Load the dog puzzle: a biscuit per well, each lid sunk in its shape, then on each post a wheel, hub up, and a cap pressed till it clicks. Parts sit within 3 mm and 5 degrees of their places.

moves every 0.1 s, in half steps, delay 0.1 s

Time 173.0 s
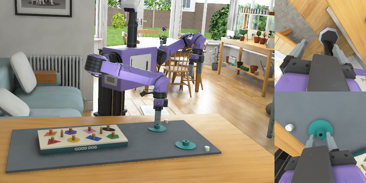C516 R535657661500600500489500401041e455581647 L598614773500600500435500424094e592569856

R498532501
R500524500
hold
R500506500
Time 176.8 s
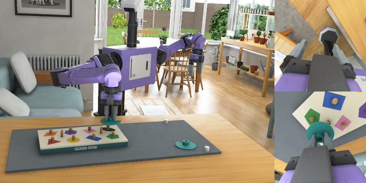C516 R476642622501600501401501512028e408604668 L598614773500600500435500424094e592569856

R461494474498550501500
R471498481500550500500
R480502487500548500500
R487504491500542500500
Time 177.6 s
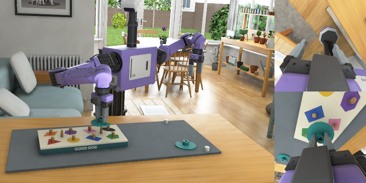C516 R467642616500600500418500557028e406605670 L598614773500600500435500424094e592569856

R500512500500502500500
hold
hold
hold
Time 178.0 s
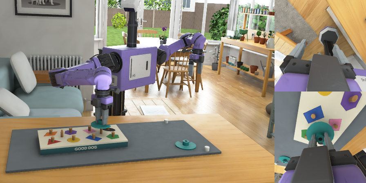C516 R467644616500600500419500559028e406605671 L598614773500600500435500424094e592569856

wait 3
R501508502
R502516501
R502522501
R502524501
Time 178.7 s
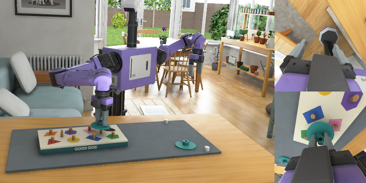C516 R468646616500600500419500559028e406605671 L598614773500600500435500424094e592569856

R500520500
R500518500
R498514501
R500512500
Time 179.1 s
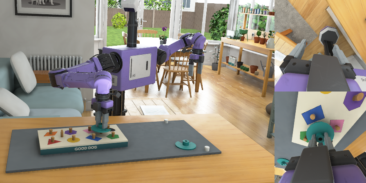C516 R468649616500600500419500559028e406606671 L598614773500600500435500424094e592569856

hold
hold
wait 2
R498506501
R498514501
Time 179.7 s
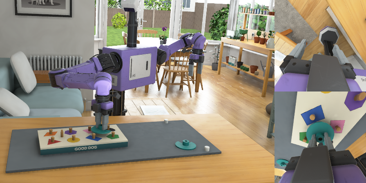C516 R468650616500600500419500559028e405606671 L598614773500600500435500424094e592569856

R500522500
R500522500
R500518500
R500514500
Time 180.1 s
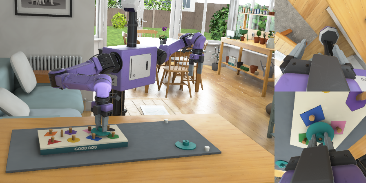C516 R468654616500600500419500559028e405606672 L598614773500600500435500424094e592569856

hold
hold
hold
R501502502500500500513
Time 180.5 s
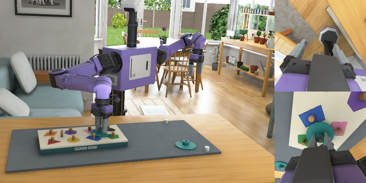C516 R468655616500600500419500559028e405606672 L598614773500600500435500424094e592569856

hold
hold
R500500500
R500496500
R500480500
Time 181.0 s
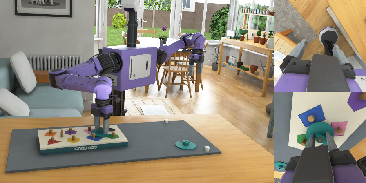C516 R468655616500600500419500559041e405606672 L598614773500600500435500424094e592569856

R502462499
R506448500500492500500
R516442499500482500500
R531448499500472500500
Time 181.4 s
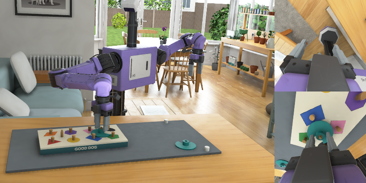C516 R468649616500600500418500557041e406605671 L598614773500600500435500424094e592569856

R548458498500464500500
R566470497500458500500
R585480498500456500500
R610488497500454500500
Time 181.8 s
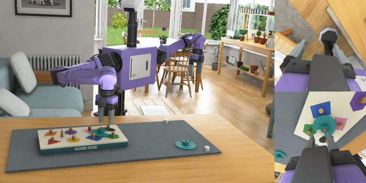C516 R476643616500600500408500540041e411600665 L598614773500600500435500424094e592569856

R632494496500454500500
R647500496499454498500
R653506496499456498500
R655512496499456498500
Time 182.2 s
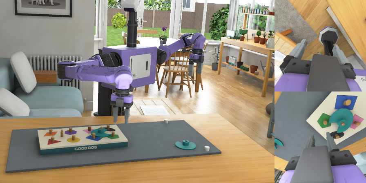C516 R493642615499600500402499519041e421591657 L598614773500600500435500424094e592569856

R655514496499456498500
R655516496499454498500
R655518496499454498500
R655520495499454498500e650490486
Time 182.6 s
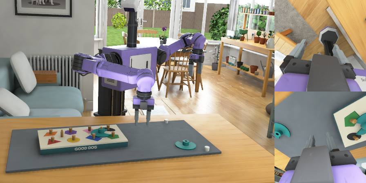C516 R517644614499600501400499495041e442580649 L598614773500600500435500424094e592569856

R655522495499456498500e651508497
R656524497499456498500
R651524497499456496500
R634526500499454496500
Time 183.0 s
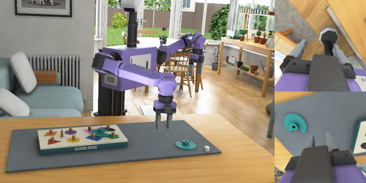C516 R542647613499600501405499470041e467579648 L598614773500600500435500424094e592569856

R610526498499454496500
R581526499498454499500
R558524497498456499500
R537524497498462499500
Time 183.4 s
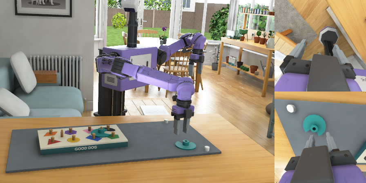C516 R562651613500600501417500444041e491586654 L598614773500600500435500424094e592569856

R524522497499470498500
R514518498
R506514498
hold
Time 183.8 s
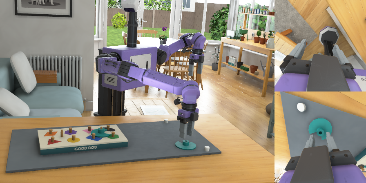C516 R566655613500600501427500432041e495589656 L598614773500600500435500424094e592569856

hold
hold
hold
R499514498
R499528496
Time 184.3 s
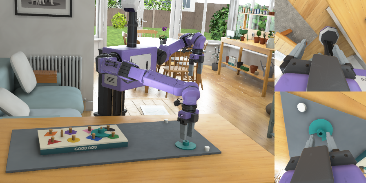C516 R567655612500600500427500432041e495589655 L598614773500600500435500424094e592569856

R499538496
R499538498
R499532498
R500524500
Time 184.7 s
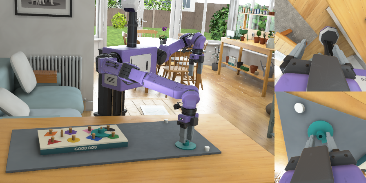C516 R566661612500600500427500432041e496592656 L598614773500600500435500424094e592569856

hold
hold
hold
R500500500500498500460
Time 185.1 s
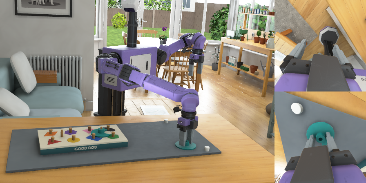C516 R566663612500600500427500432041e497593656 L598614773500600500435500424094e592569856

R500500500500498500460
R500500500500500500460
R500500500
R498498501e496506495
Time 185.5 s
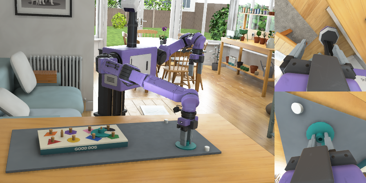C516 R566663612500600500427500431029e497593656 L598614773500600500435500424094e592569856

R492486500
R483470499
R467450495500506500500
R451440496500512500500
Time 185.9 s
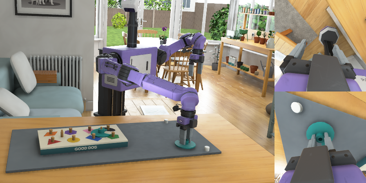C516 R565661612500600500427500432029e495592655 L598614773500600500435500424094e592570856

R429438494500520500500
R410440493500526500500
R386448490501530502500
R367454489501532502500e363468476
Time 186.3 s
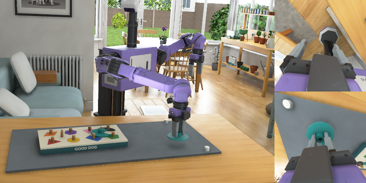C516 R554651611501600499420500440029e482585650 L598614773500600500435500424094e592570856

R355462489502532501500e355484483
R348466489502534501500
R347470489502534501500
R346476487501534502500
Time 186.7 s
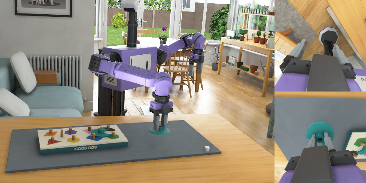C516 R529644609500600499410500457029e454580647 L598614773500600500435500424094e592569856

R347480489501532502500
R346484487501532502500
R346486487502532501500
R344488488502532501500
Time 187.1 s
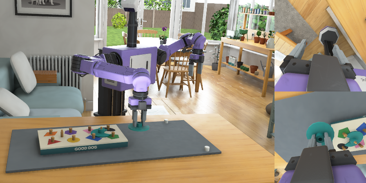C516 R504641607501600499403500474029e433584652 L598614773500600500435500424094e592569856

R344492488502534501500
R344494488501534502500
R346494487501534502500
R346494487501532502500
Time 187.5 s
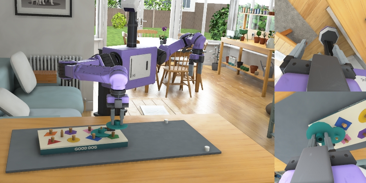C516 R480640605501600500400501492029e416594660 L598614773500600500435500424094e592569856

R344496488501532502500
R344498488501532502500
R344500488501534502500
R346502487501534502500
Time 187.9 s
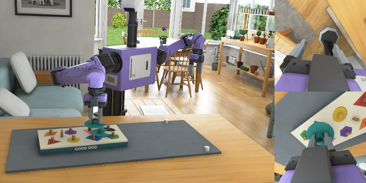C516 R456639603501600499400501509029e407605669 L598614773500600500435500424094e592569856

R359502490501534502500
R376504491501532502500
R400504492501532502500
R417506494501532502500
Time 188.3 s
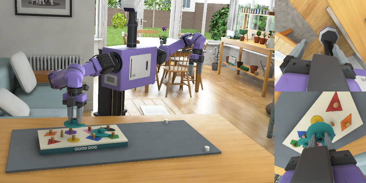C516 R437640602501600500403501525029e403609675 L598614773500600500435500424094e592569856

R436508496501530502500
R453510497501528502500
R468514497500522500500
R479516498500516500500
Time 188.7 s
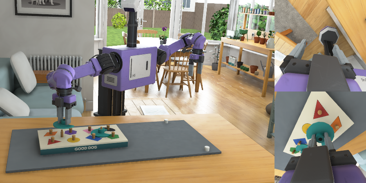C516 R426641601500600500409500542029e401610678 L598614773500600500435500424094e592569856

R489518499
R496514499
R500512500
hold
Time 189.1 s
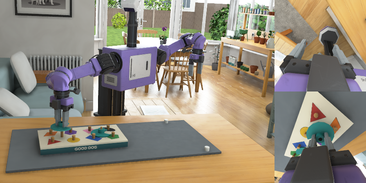C516 R425644601500600500411500545029e401611678 L598614773500600500435500424094e592569856

hold
hold
R500500500
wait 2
R500508500
R500516500500502500500
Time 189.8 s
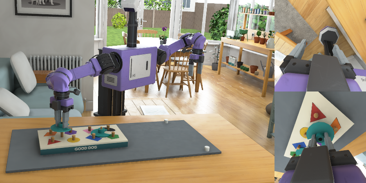C516 R425645601500600500411500545029e401611679 L598614773500600500435500424094e592569856

R500522500
R500522500
R500520500
R500518500
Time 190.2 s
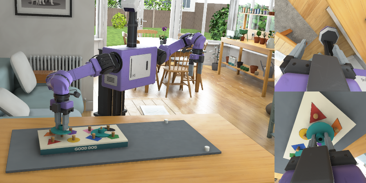C516 R425648601500600500411500546029e401612679 L598614773500600500435500424094e592569856

R501516502
R501512502
hold
R500502500
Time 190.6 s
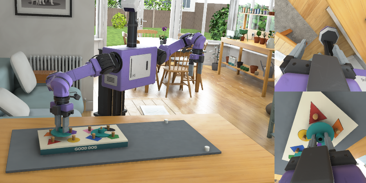C516 R425650601500600500411500546029e401613680 L598614773500600500435500424094e592569856

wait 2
R500508500
R500516500
R500522500
R500522500
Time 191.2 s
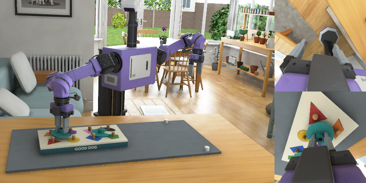C516 R425652601500600500411500546029e401613680 L598614773500600500435500424094e592569856

R500518500
R500514500
hold
hold
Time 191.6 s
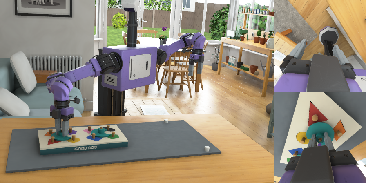C516 R425655601500600500411500546029e401614680 L598614773500600500435500424094e592569856

hold
R500502500500500500513
hold
hold
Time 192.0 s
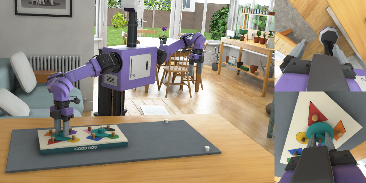C516 R425655601500600500411500546042e401614680 L598614773500600500435500424094e592569856

hold
R500496500
R501482502
R500466500
R500454500
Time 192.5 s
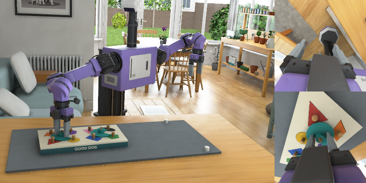C516 R425654601500600500411500546042e401613680 L598614773500600500435500424094e592569856

R500450500
R501452502
R502458499
R500472500
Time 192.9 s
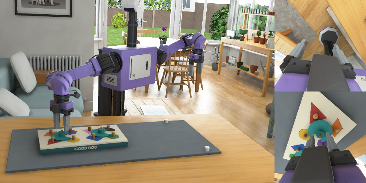C516 R425647601500600500411500546042e401611679 L598614773500600500435500424094e592569856

hold
hold
hold
hold
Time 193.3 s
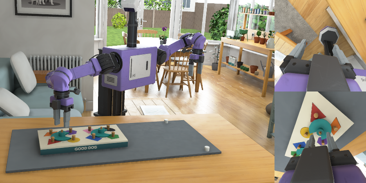C516 R425644601500600500411500546042e401610679 L598614773500600500435500424094e592569856

B500500503
B500500511
B500500523
R504500501 L501500502 B500500537
B499500551
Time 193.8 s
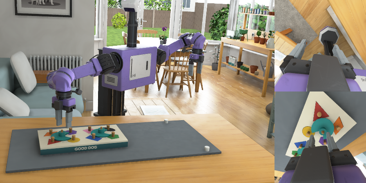C516 R431644599500600500410500543042e406610674 L598614776500600500437500422094e589569861

R506498501 B498500563
R504498501 L501500504 B498500571
B499500577
L498500504 B500500581
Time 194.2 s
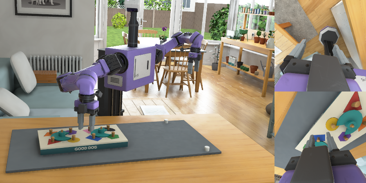C516 R463644592500600500404500527042e426609661 L596614796500600500452500412094e571570879

R502500500 B501500583
B501500584
B501500583
B501500580
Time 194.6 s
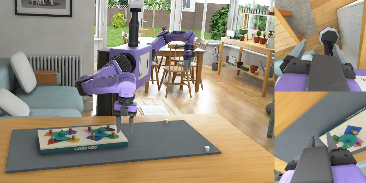C516 R507644592500600500400500504042e454609650 L589614821500600500473500404094e545570896

B500500574
B500500567
B500500558
R498500499 L501498498 B500500548
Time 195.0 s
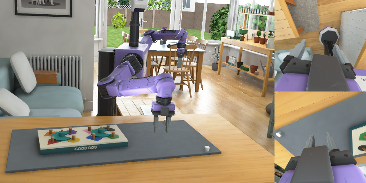C516 R543644600500600500401500484042e480609646 L578614841500600500493500400094e521570905

R498500499 B500500537
R496500498 L501500498 B500500524
B500500511
R495500497 L502500496
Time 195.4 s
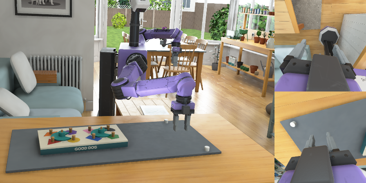C516 R559644606500600500403500475042e489609646 L572614849500600500502500400094e512570907

R497500496e502508501
hold
R500500500
hold
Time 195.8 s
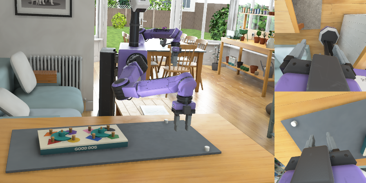C516 R559644605500600500403500474042e489610647 L572614849500600500503500400094e512569906

L499500502
hold
hold
hold
hold
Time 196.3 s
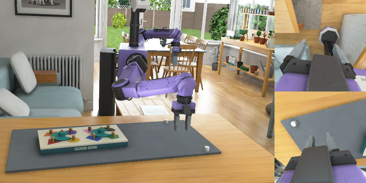C516 R559644605500600500403500474042e489610647 L572614849500600500503500400094e512569906

R509504500
R519508498500500500492
R538514496500494500500
R555520496500488500500
R580524494500478500500
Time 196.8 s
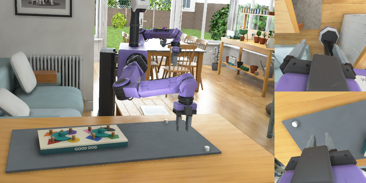C516 R563645605500600500404500473034e493609645 L572614849500600500503500400094e512570906

R597526491500472500500
R606528491498468499500
R602528491498468499500
R586528492498468499500
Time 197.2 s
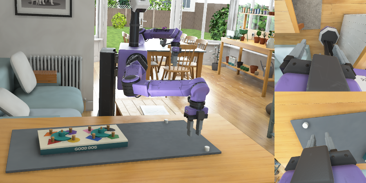C516 R575649604499600501408500461034e502603643 L572614849500600500503500400094e512570906

R568526493498468499500
R547524494499472497500
R530522497499478497500
R516520499499486497500
